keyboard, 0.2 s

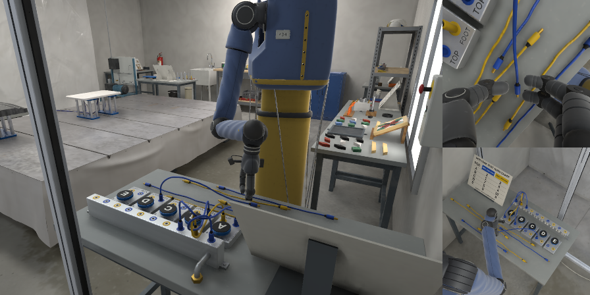R 101 549 981, -6 100 -2, -2 2 100, 24, tips 0 -24 159, 15 23 160, -15 22 160. Base. Camera 605, 0 34 94, 100 0 0

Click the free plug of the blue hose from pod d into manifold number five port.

> d6 f10 w1 k1 q6 j4 x1
